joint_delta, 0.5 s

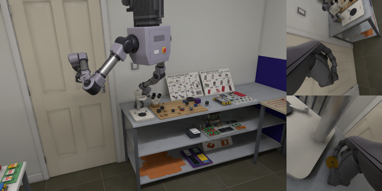R joints 13 11 48 55 -55 -91, 418 -278 781, 0 0 -100, 51 86 0, 18, tips 15 23 108, 23 68 109, 5 45 63, -12 42 57, -28 40 51. L joints 10 44 127 65 -94 -60, 454 350 1211, 35 25 -90, -11 97 23, 0, tips 15 -40 108, 21 -51 109, 5 -44 68, -12 -41 61, -27 -38 55. Torso joints 762. Base. Camera -1010 1200 1639, 64 -70 -33, -75 -66 -5

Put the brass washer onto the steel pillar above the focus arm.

R391523800441388682485t502507498i500495498m500500500r500501499l500500500 Lt501499499i500501499m500500501r500500500l500500500 B500500500
